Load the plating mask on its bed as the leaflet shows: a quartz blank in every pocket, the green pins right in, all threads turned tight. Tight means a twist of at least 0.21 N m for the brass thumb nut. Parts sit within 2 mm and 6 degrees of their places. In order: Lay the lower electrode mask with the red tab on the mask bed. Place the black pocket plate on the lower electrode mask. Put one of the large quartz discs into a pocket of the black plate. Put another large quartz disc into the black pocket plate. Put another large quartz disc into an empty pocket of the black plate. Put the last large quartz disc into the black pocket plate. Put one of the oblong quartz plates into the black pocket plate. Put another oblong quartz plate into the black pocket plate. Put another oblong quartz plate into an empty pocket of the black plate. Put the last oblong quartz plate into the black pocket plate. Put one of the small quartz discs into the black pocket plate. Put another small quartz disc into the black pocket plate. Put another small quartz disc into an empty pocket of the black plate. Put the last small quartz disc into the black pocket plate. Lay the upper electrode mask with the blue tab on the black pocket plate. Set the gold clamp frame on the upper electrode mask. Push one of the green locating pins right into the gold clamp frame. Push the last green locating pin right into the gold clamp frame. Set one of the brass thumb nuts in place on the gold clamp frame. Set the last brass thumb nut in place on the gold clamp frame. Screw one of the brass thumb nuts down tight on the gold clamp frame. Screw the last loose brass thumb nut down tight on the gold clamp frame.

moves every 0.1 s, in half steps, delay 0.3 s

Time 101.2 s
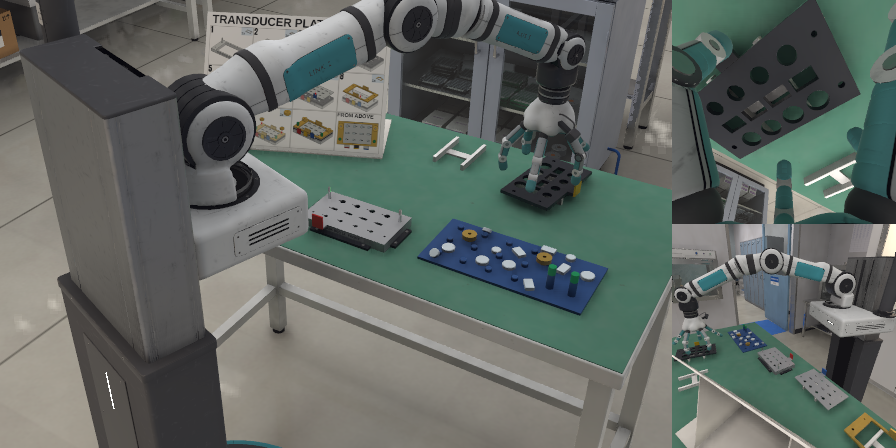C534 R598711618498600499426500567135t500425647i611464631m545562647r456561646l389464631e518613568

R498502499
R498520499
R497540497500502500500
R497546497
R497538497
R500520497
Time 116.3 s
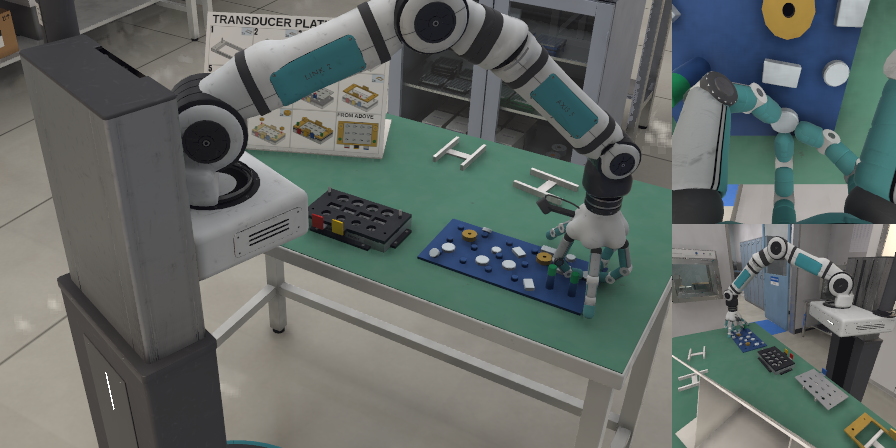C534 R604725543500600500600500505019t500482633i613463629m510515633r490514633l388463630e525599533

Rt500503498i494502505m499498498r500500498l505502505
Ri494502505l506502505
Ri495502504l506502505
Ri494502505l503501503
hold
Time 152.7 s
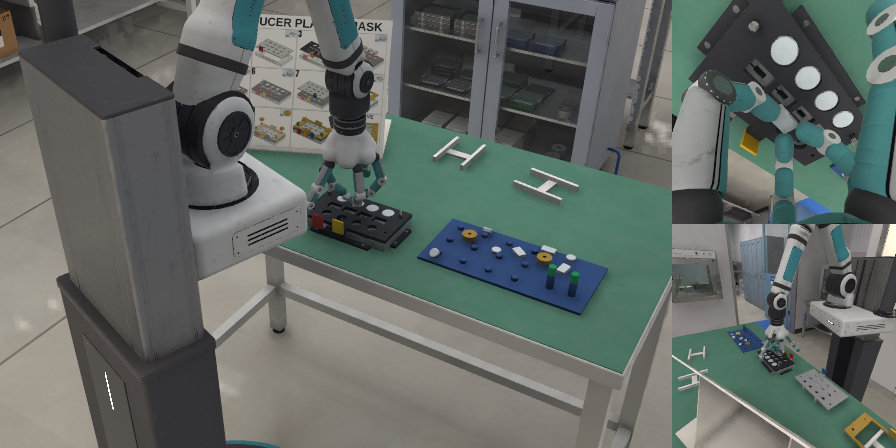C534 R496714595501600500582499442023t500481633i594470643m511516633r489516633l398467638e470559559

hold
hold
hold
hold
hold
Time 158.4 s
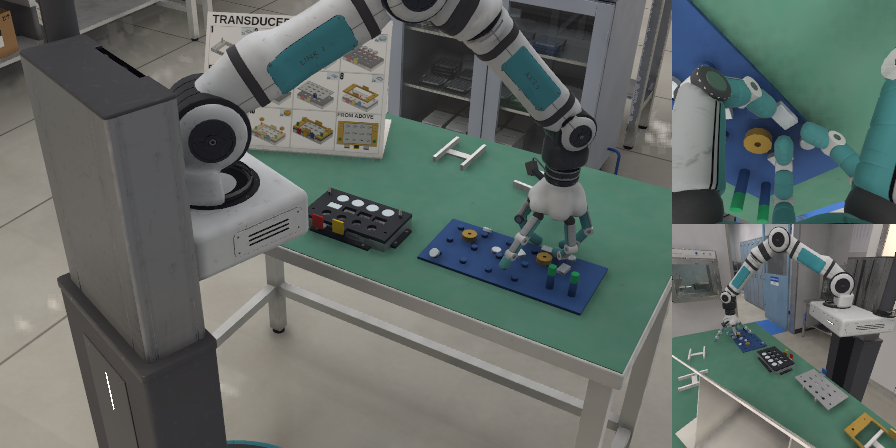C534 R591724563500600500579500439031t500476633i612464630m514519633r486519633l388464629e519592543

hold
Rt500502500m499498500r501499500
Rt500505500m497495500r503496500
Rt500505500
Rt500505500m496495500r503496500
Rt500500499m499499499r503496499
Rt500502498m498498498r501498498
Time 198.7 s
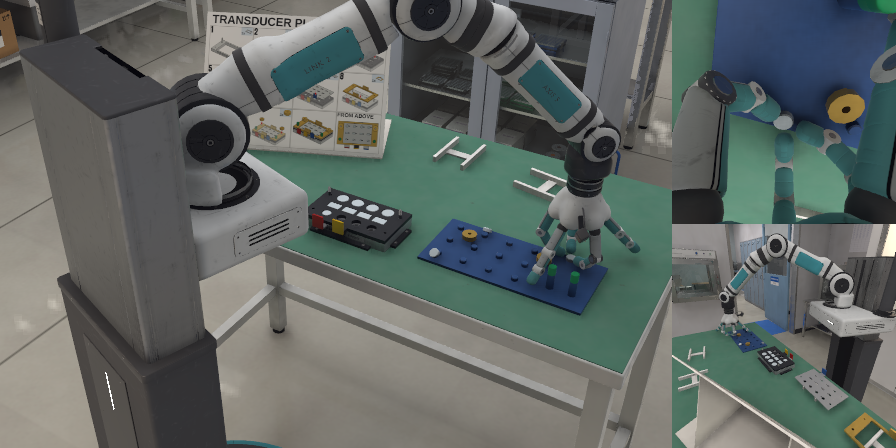C534 R600725556500600500461500592022t500481633i611464631m511515633r489516633l388463630e523597540

Rt500506499m496495499r503495499
Rm496495499r504495499
Rt500502498m498498498r501499498
Rt500504496i498501502m498497496r503497496l503501503
Ri495502504l506502505
Rt500504497i494502505m498497497r502498497l507503506
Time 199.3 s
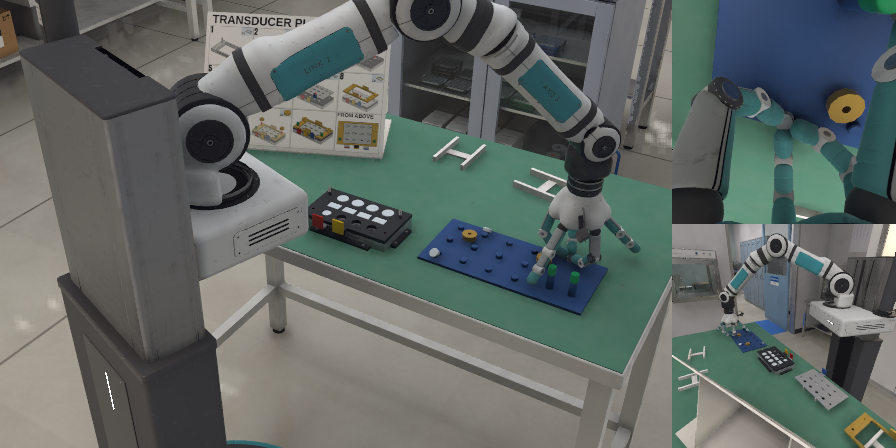C534 R600724556500600501461500592012t500486634i611464631m508511634r491511634l388463630e523597540

Ri494502504l506502505
Ri494502505r502497498l506502505
Ri494502504l506502505
Ri494502504l504501503
R498496499i497501502l501500500
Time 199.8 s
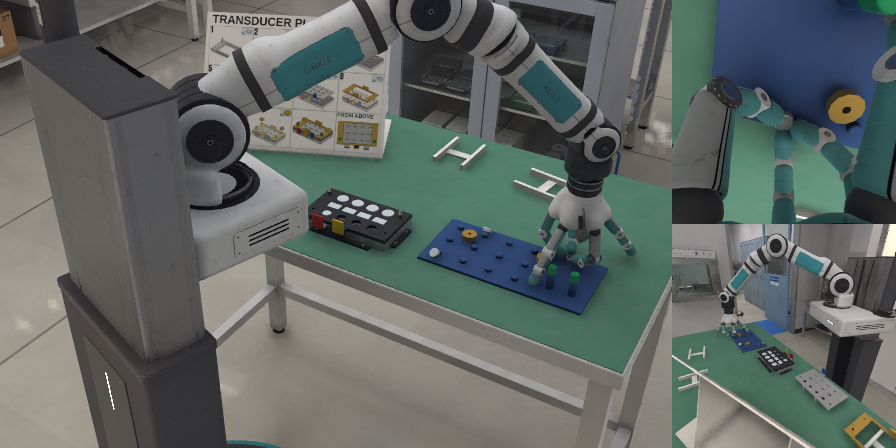C534 R600725556500600500461500592012t500486633i604466636m508511633r491512633l395466636e523597540

R500488500i495501503
R497476500
R482462503
R460452508i497501502
R423452517
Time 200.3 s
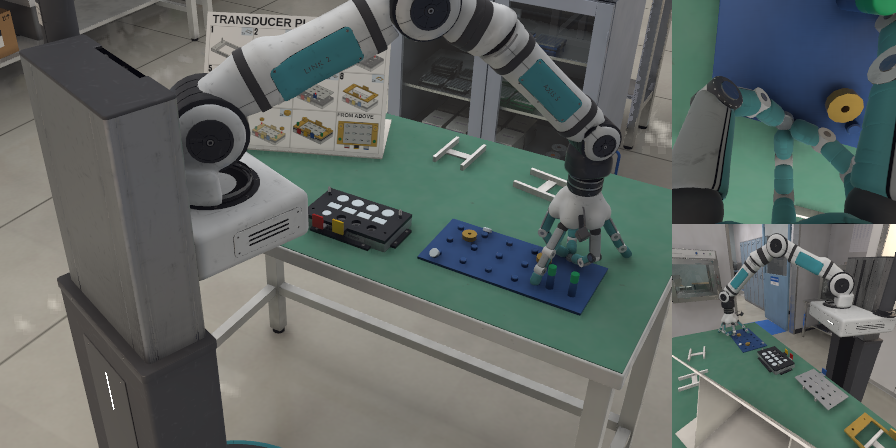C534 R600723556500600500461500592012t500486633i599468640m508511633r491512633l402468641e522595540

R393460525
R376472530
R373482530
R372488528
R373492527
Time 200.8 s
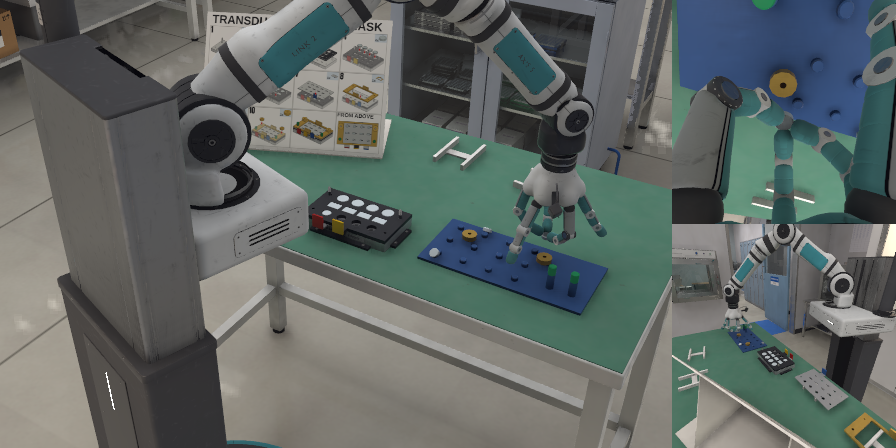C534 R581712561501600501461500592012t500486633i595469642m508511633r491512633l403468642e508577541

R373496527
R372498528
R372502528
R375506528
R378512528
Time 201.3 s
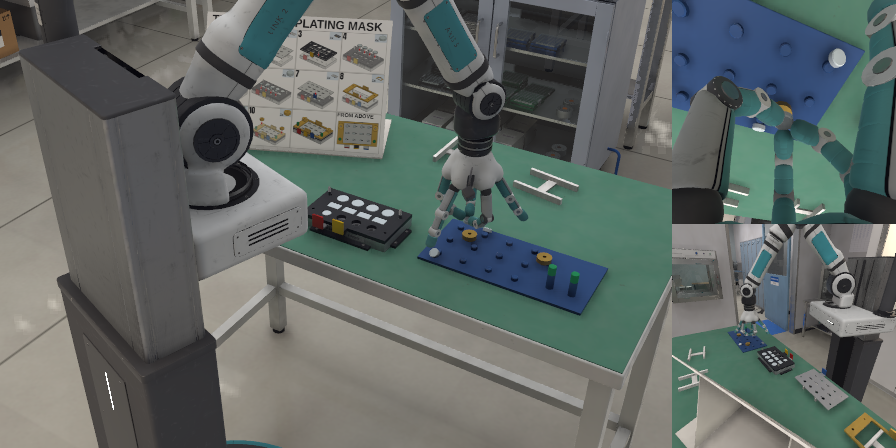C534 R546710569501600500461500592012t500486633i595469643m508511633r491512633l403468642e490563545

R386518524
R416526516
R450530510
R479520503
hold
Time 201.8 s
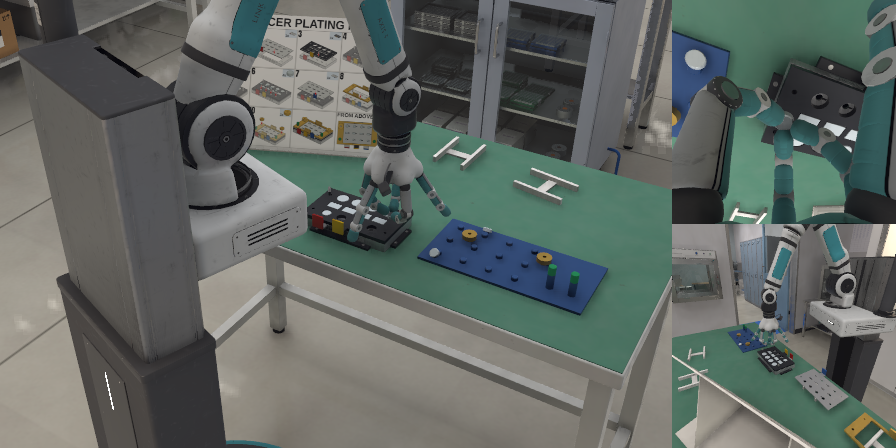C534 R514714576501600500461500592012t500486633i595469643m508511633r491512633l403468642e479559550

R500498497
hold
R498498499500500500500
hold
R500504497
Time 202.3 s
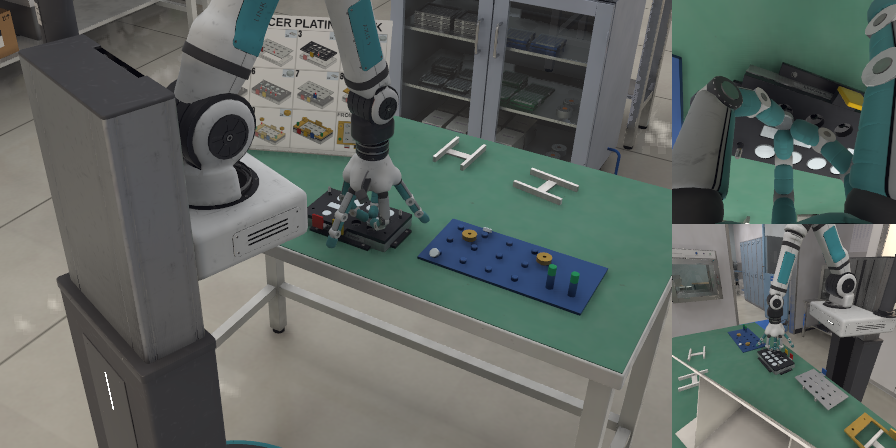C534 R509717577500600500461500592012t500486633i595469643m508511633r491512633l403468642e480560552

R501514496
R501516496
R500508497
hold
hold
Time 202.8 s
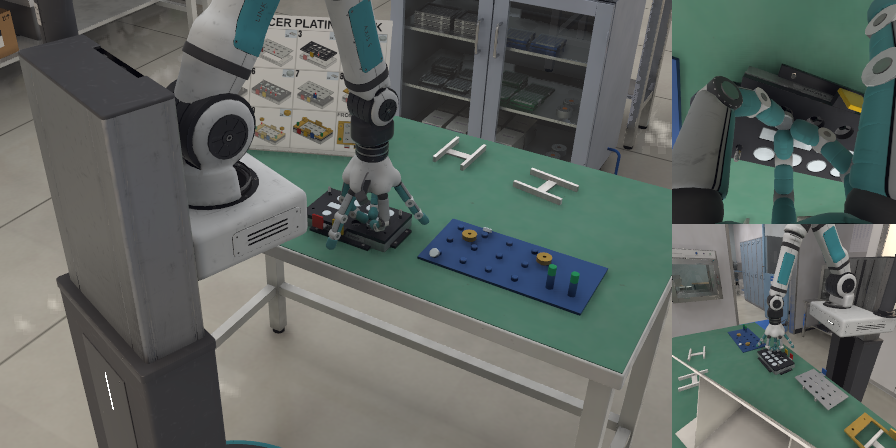C534 R509719577500600500461500592012t500486633i595469643m508511633r491512633l403468642e482562554

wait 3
R503498497
hold
R500500497
hold
hold
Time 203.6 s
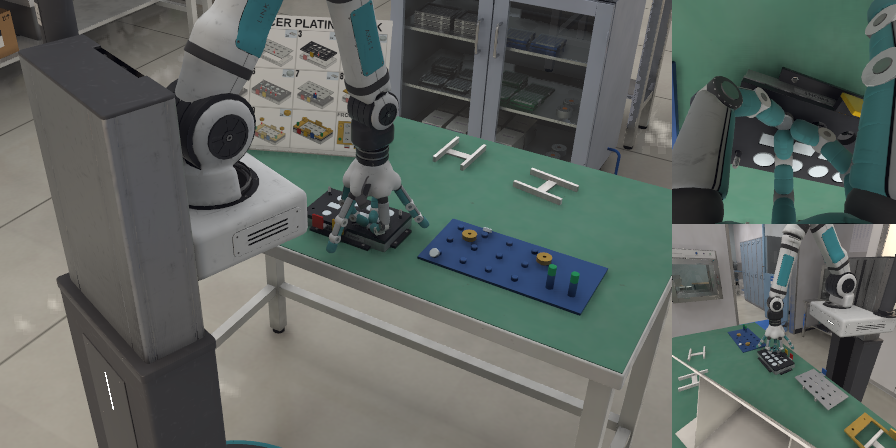C534 R510720577500600500461500592012t500486633i595469643m508511633r491512633l403468642e482562554

R500496497t500502499m499499499r501498499l497499498
Rt500501500m500499500r500499500l499500500
R500496497t500499500m500501500r500501500
R501494496m501501500r499501500
R506478492500498500500t500498500m501502500r499502500
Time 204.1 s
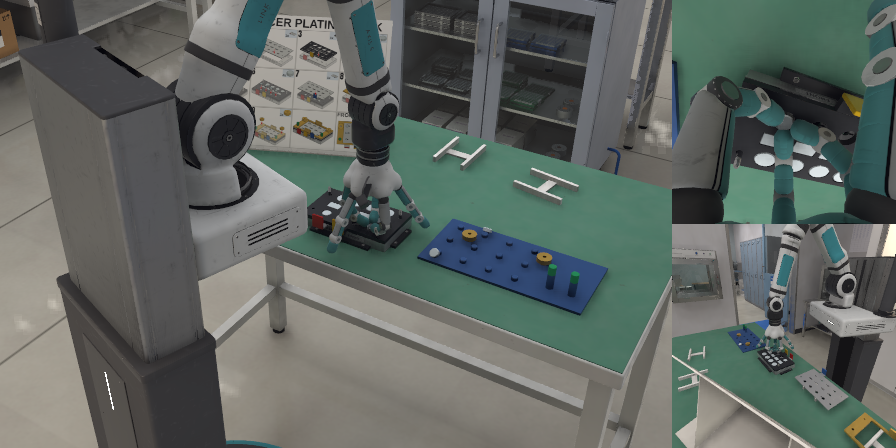C534 R510720577500600500461500592012t500486633i595469643m508511633r491512633l403468642e482562554

R520466485500494500500t500495500i508497495m503504500r497504500l493498495
R552466466500486500500t500493500i511496492m504505500r496505500l491497493
R585478448500480500500i513496490r497504500l492497494
R603494440500476500500i510497492l492497493
R601508438500474500500i507498494l493498494
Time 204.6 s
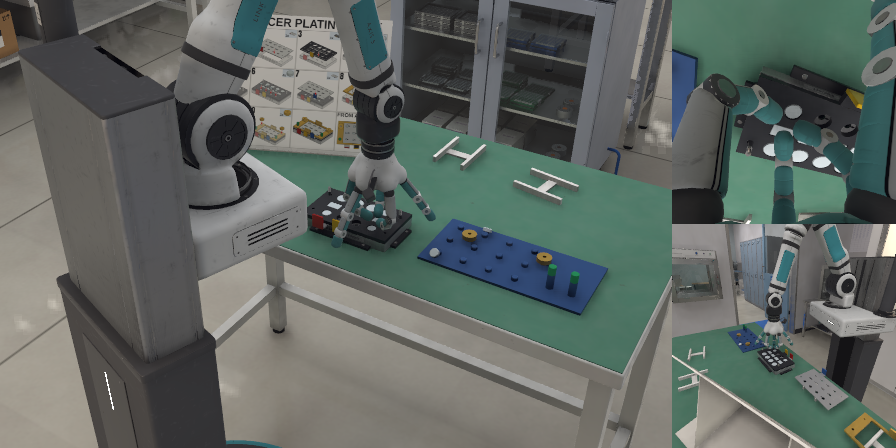C534 R515714574500600500456500590021t500481633i601467639m511515633r489515633l398467638e480559548

R575520454498480499500i504499496
R544526472498488499500
R519518487i504499496l496499496
Ri504499496
hold
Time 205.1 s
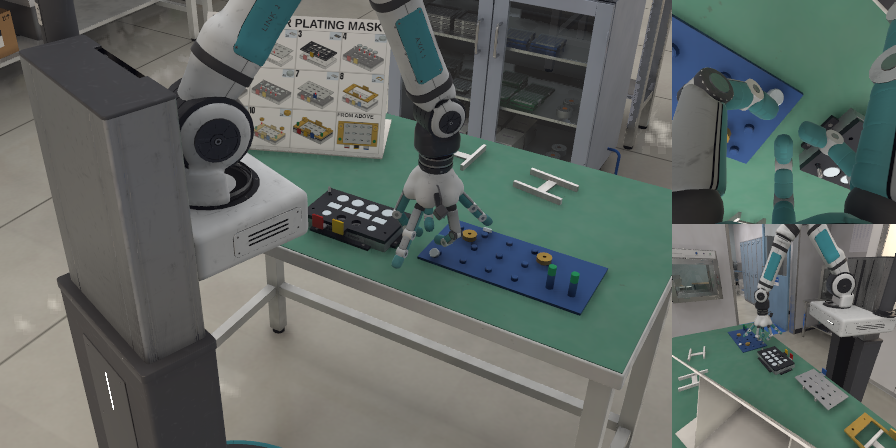C534 R538717561499600500440499580027t500478633i609464633m513517633r487517633l390465632e493565543

R498498499l496499496
R498502499
R498516499
R497528500500498500500l496498496
R498524496
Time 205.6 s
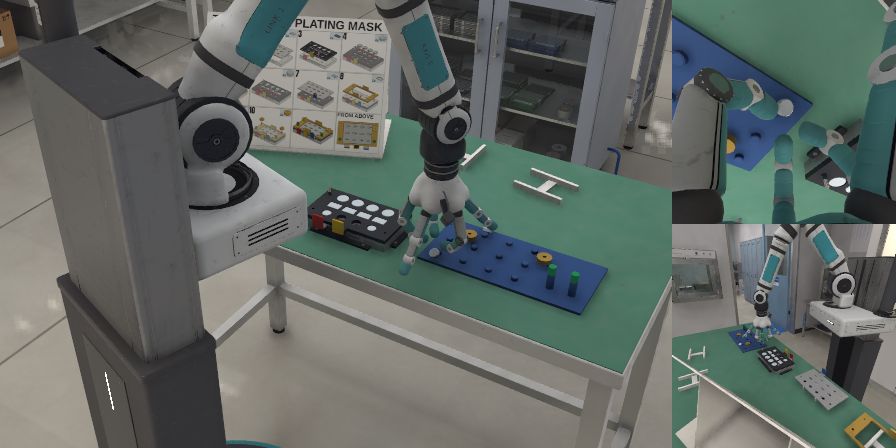C534 R538718560500600500440500580027t500478633i609465632m513517633r487517633l390465632e494565543

R499514489l497499497
R500504482l500500499
R500500479
R500496479l499499498
R500492482l498499498
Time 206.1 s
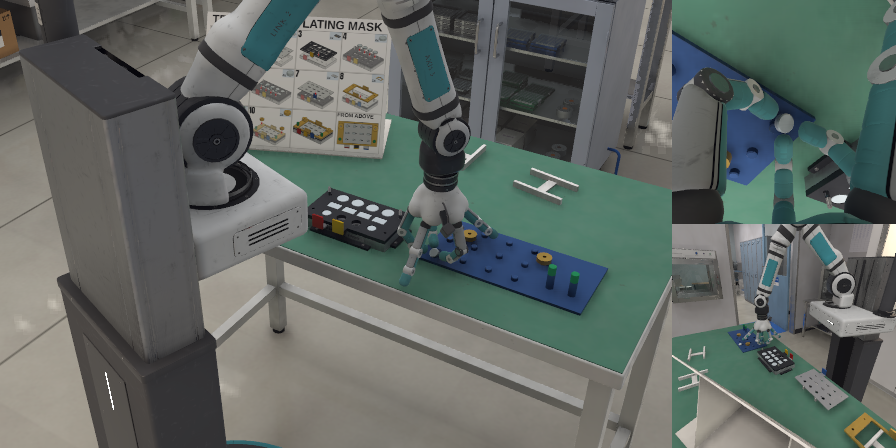C534 R538723558500600500439500579027t500478633i609465632m513517633r487517633l388464630e498568543

R499480489l498499498
R497472497
R499480502l496499496
hold
hold
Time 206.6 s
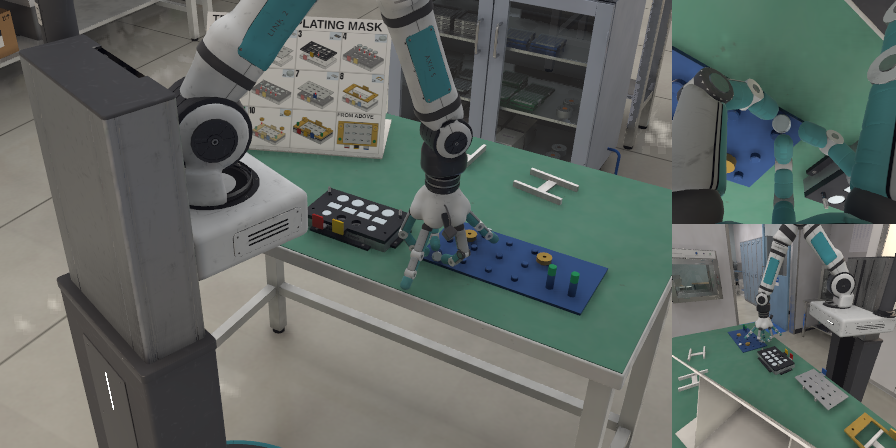C534 R538720555500600500439500579027t500478633i609465632m513517633r487517633l391464633e495566541

Rl497499498
R498498499500498500500t500502500m498498500r502498500l497499497
R498492499500482500500t500502499i503499497m499498499r502498499
R499486502500460500500t500506497i501499499m497496497r504496497l502501502
R500488503501440498500t500501499i504499497m499499499r501499499l499500499
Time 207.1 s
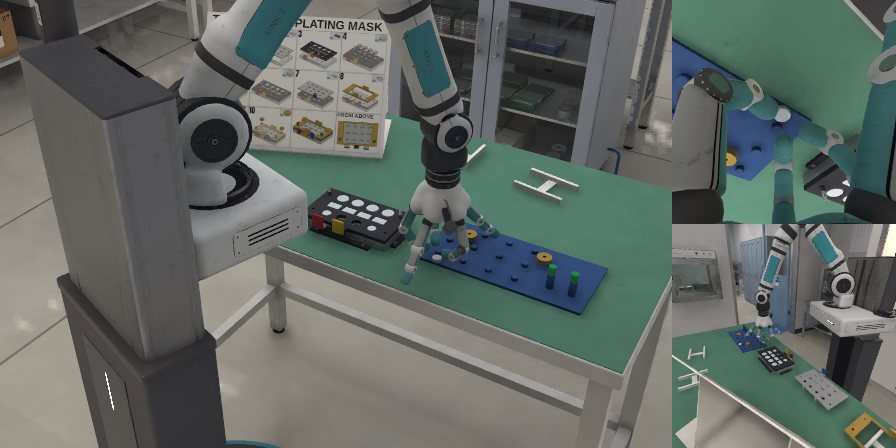C534 R538719555500600500438500579027t500479633i609465632m513517633r487517633l389464631e495565541

R501496506501428498500t500503498i502499498m497497498r502497498l502501502
R502504507500424500500t500499501i503499497m500501501r499501501l498499498
R503512505500426500500
R500520503500442500500t500498502
R499526502500464500500t500499501m501501501
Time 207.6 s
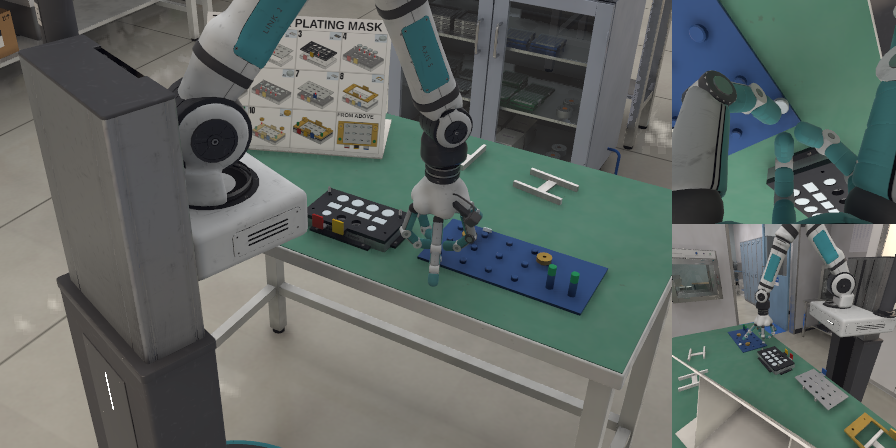C534 R539718557500600500406500534018t500483631i611464631m510514631r490514631l389464631e494565541

R500526500500484500500
R498522499
R498512499
hold
hold
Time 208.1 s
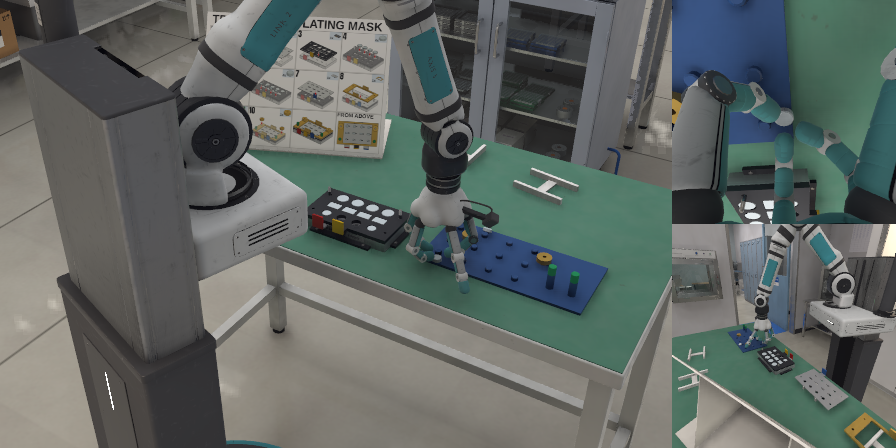C534 R539724558500600500400500504022t500481632i613463629m511515632r489515632l387463629e499569543

hold
Rt500503500m498497500r502498500
Rt500505500m497496500r503496500
Rt500505500m497496500
Rt500505500m497496500r503496500
Rt500505500m497496500r503496500
Rt500501499m499499499r500499499
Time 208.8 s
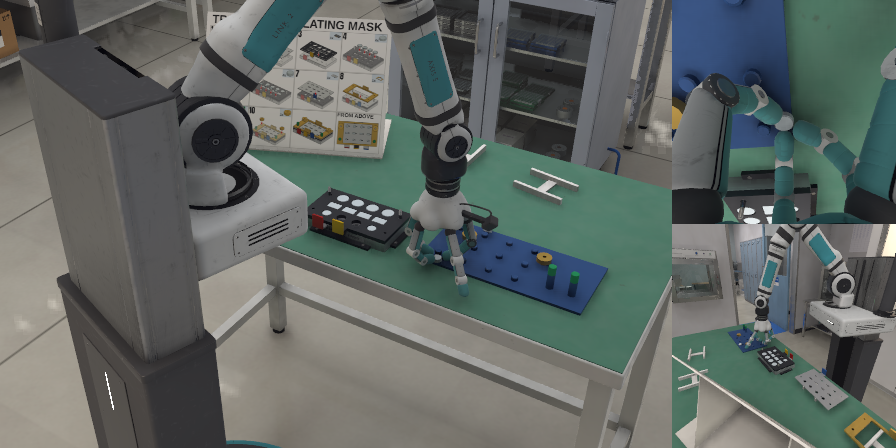C534 R539725558500600500400500504014t500486633i613463629m509512633r491512632l387463629e499569543

Rt500503497i497501503m498497497r501497497l503501503
Rt500503496i494502505m498497496r502497496l506502505
Ri494502505l506502505
Ri494502505l506502505
Ri494502505r502498498l506502505
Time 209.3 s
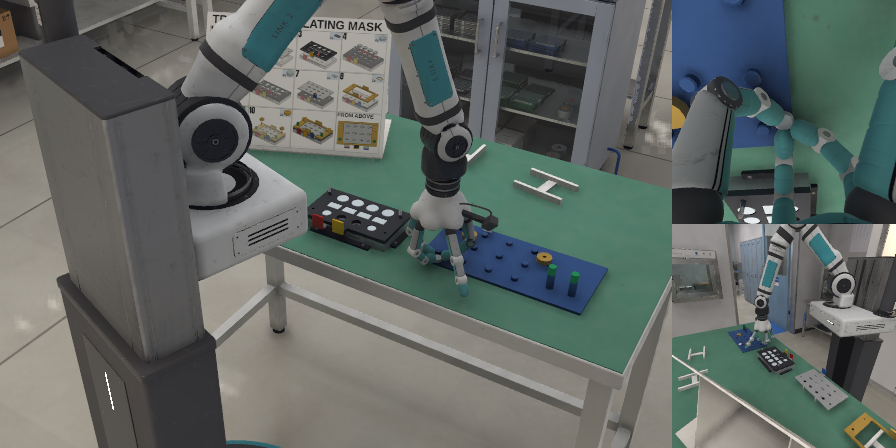C534 R539725558500600500400500504012t500486633i610464632m508511633r492512633l390464631e499569543

Ri494502505l506502505
Ri494502504l506502504
R498492499
R498482499
R494470501500502500500i497501502l504502503
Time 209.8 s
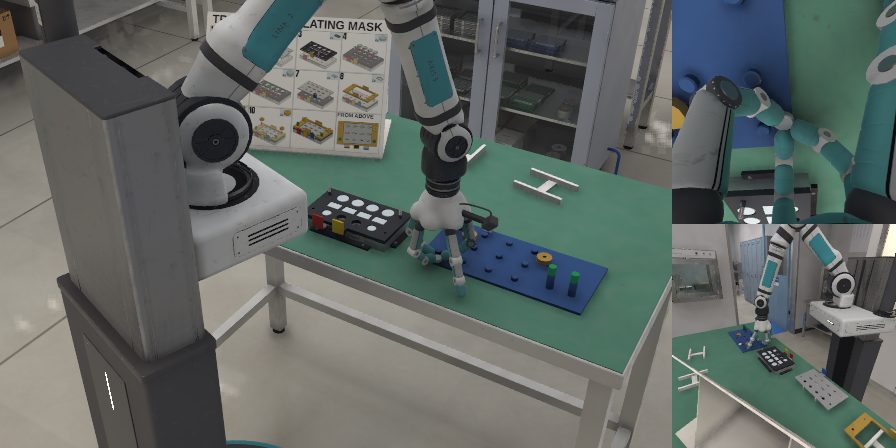C534 R539725558500600500400500504012t500486633i601467639m508511633r492512632l398467638e499569543

R484458507500506500500i496501502l504502503
R461454525500518500500
R432460544500532500500l501500500
R410472558500542500500i498501501
R403484563500546500500l500500499
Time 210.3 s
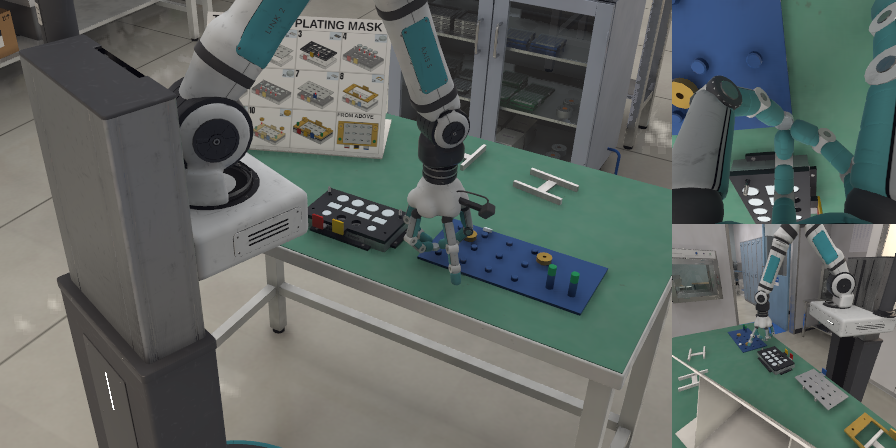C534 R535716560500600500401500511012t500486633i595469642m508511633r492512632l404469642e491563542

R403496563502546501500l502501501
R406508562502546501500
R422518550502538501500
R450524531502524501500
R476522514502512501500
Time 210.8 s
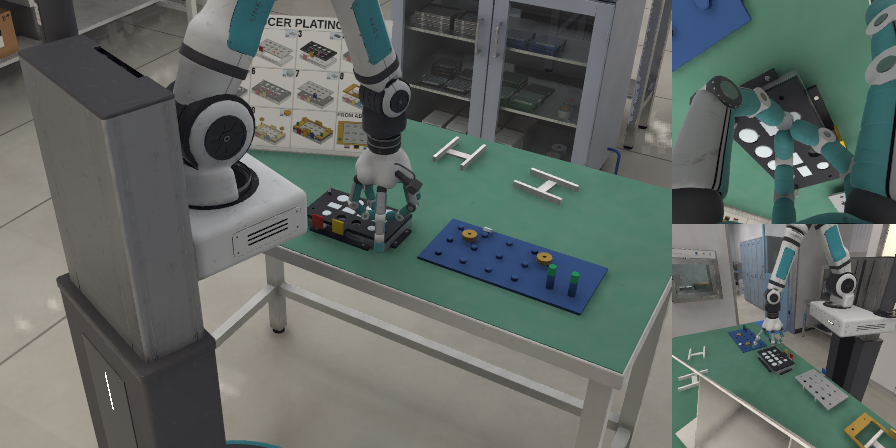C534 R510713577501600500414501550012t500486633i594470643m508511633r492512632l405470642e476558550

R492512504
hold
hold
hold
R500508497
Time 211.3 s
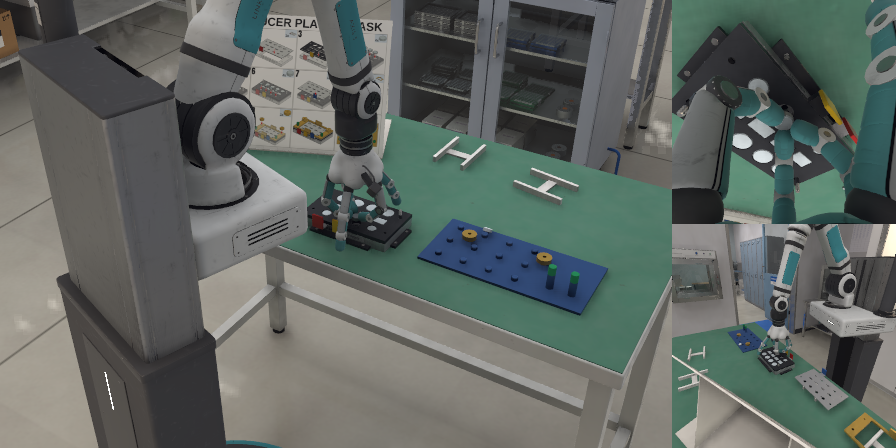C534 R503718582500600500420500560012t500486633i594470643m508511633r492512632l406470643e476560555

R500518497
R500514497
hold
hold
Rt500503498m498498498
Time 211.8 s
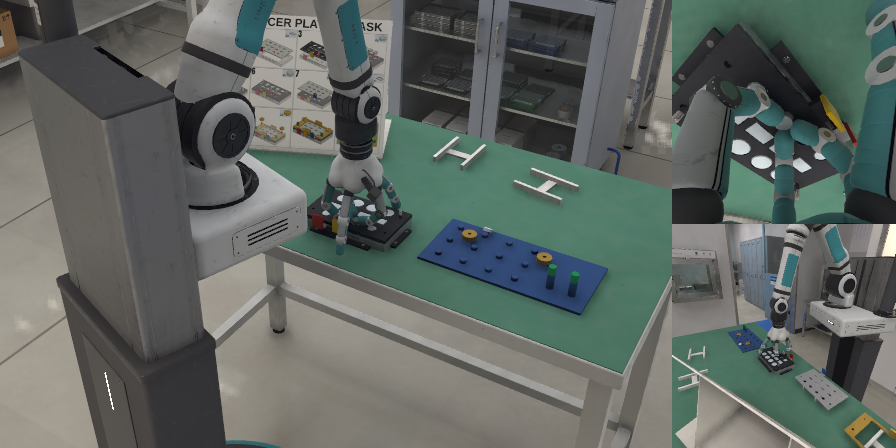C534 R503720582500600500420500560012t500486633i594470643m508511633r492512632l406470643e478562557

R500496497t500501499m499499499r500499499
Rt500499500m500501500r500501500
R503494497m501501500
R508478496t500498500r499501500
R524462496500502500500t500496500i509497495m503503500r497503500l491497495
R562460494500506500500t500493500i512496492m504505500r496505500l487496492
R600466492500508500500t500495500i513496491l488496491
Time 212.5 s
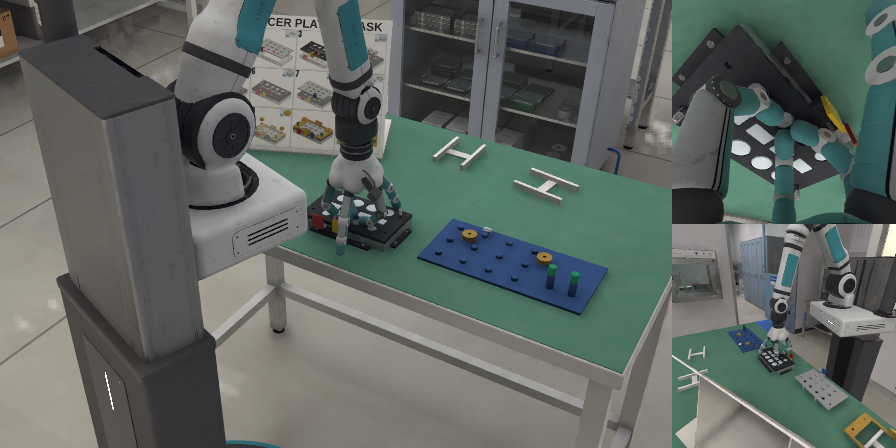C534 R503719582500600500420500560014t500485633i594470643m509512633r492512632l406470643e477560556

R623478490500508500500i511496491l492497494
R631488490500508500500i508497493l493498494
R631496490500508500500l492497493
R631502490500510500500i503499498
R628512490500510497500l498499497
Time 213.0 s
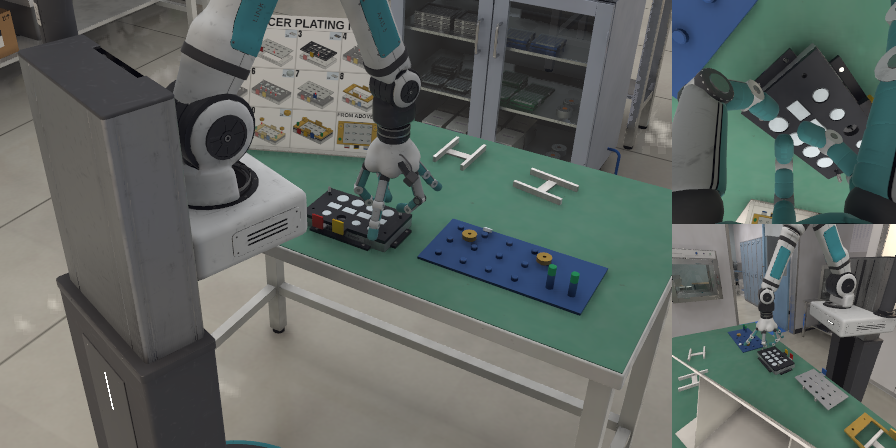C534 R526711581500600500424500565026t500479633i609465633m512517633r488517632l394466635e485562550

R618520489500508497500
R587528492l498499498
R554530495501504498500
R523520498
Rl499500499
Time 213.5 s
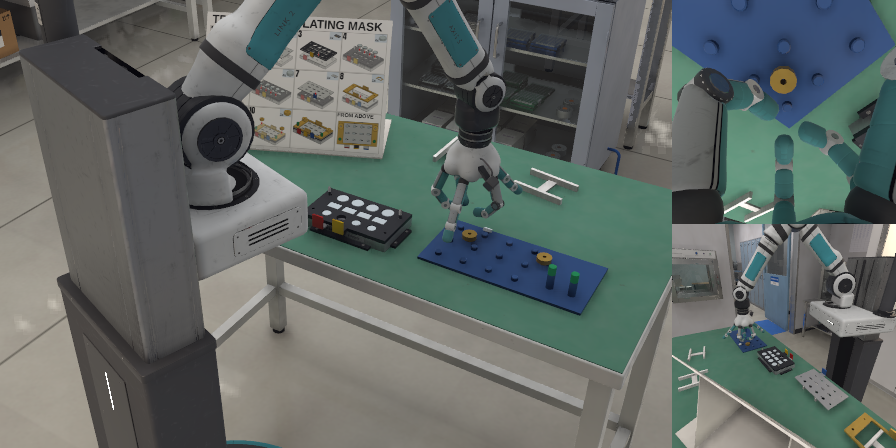C534 R561714578499600500429500570027t500479633i613463629m513517633r488517632l390464632e503575550

hold
hold
hold
hold
R498492499500520500500
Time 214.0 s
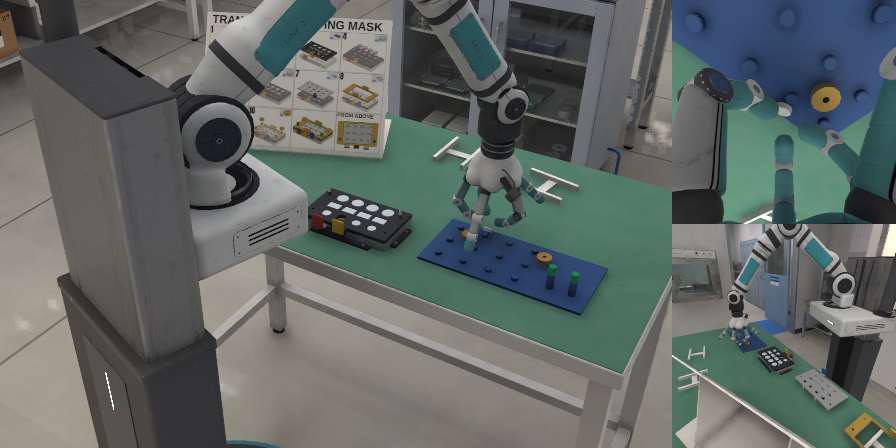C534 R565718578500600501430500571027t500479633i613463629m513517633r488517632l388464630e505577550

R500488500500540500500
R500490500500560500500
R499496502500574500500
R499504502500578500500
R499512502500572500500
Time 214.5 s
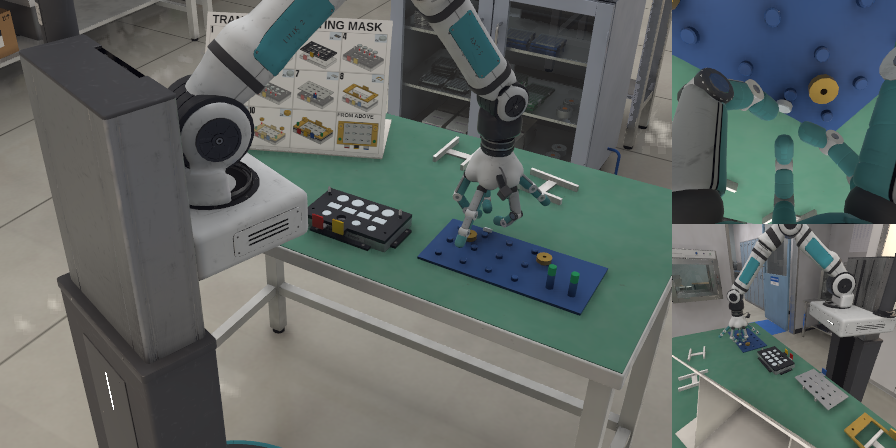C534 R565716578500600500452500588027t500479633i613463629m513517633r488517632l388464629e504576550

R500520500500556500500
R500524500500536500500
R498516499500518500500
hold
hold
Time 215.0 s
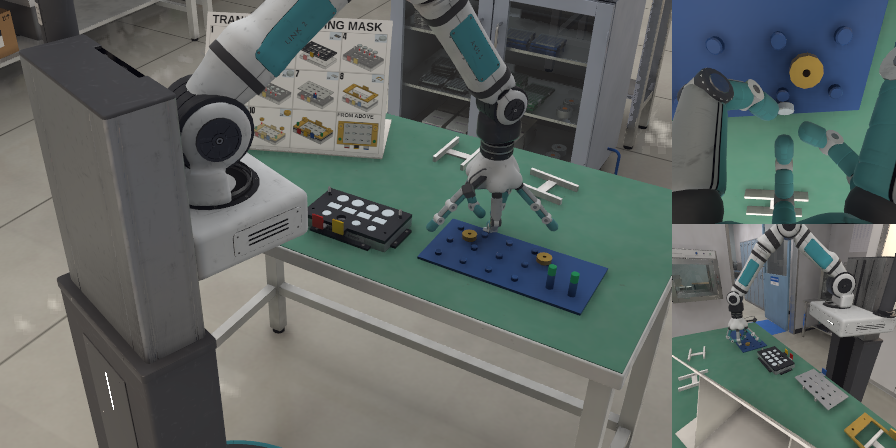C534 R566721579500600500508500600027t500479633i613463629m513517633r488517632l388464629e506579552

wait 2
R499506502
R501512506
R501510511
R502502517
R502496520
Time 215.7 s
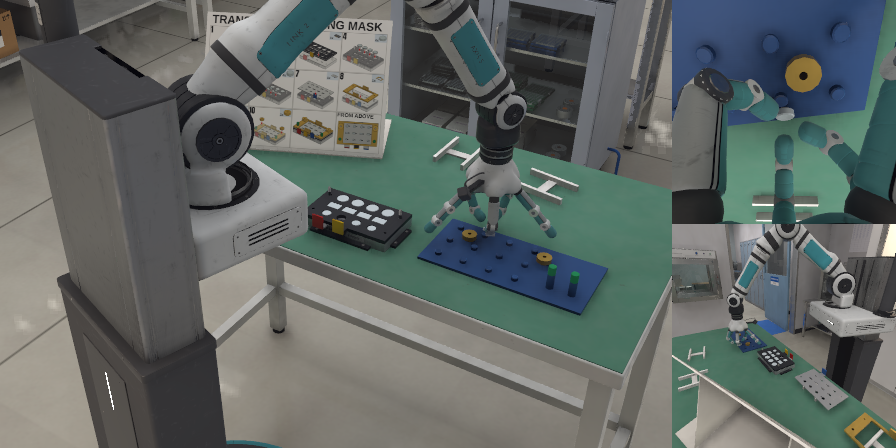C534 R565722579500600500510500599027t500479633i613463629m513517633r488517632l388464629e507581552

R500492516
R499480507
R500472500
R498480496
R498492496
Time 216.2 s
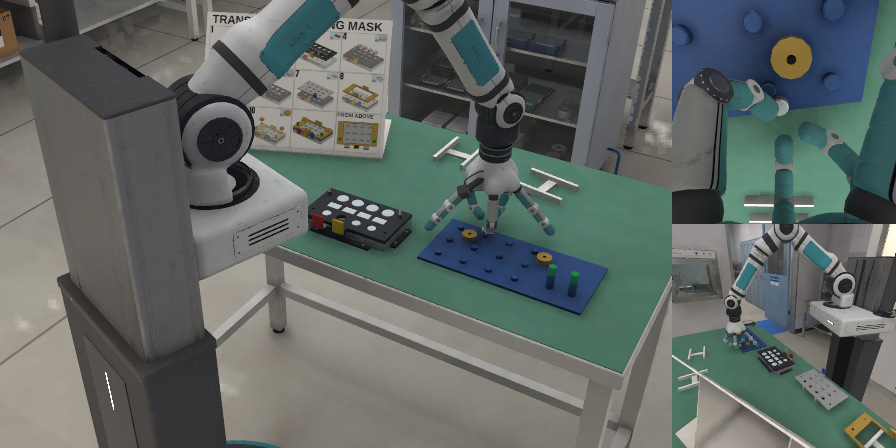C534 R566722584500600500510500599027t500479633i613463629m513517633r488517632l388464629e507581554

hold
hold
R498492496500480500500t500502500m499499500r501499500
R498486493500456500500t500502499m499499499r501499499
R498488490500438500500t500505497i497501503m497496497r503496497l503501503
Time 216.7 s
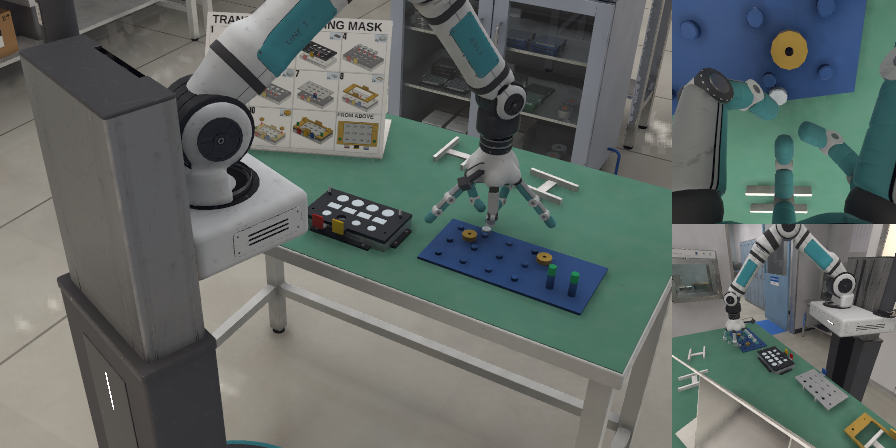C534 R566719584500600500510500599027t500479633i613463629m513517633r488517632l388464629e506579554

R496494489500424500500t500500499i500500499m499500500r500499500l500500499
R496504489500418500500t500503499i499501501m498498499r501498499l502500501
R496510489500422500500t500499502i501500499m500501502r499501502l499500499
R498520490500440500500t500501500m499499500r501499500
R499528494500460500500t500498501i504499496m501501501r500500501l498499498
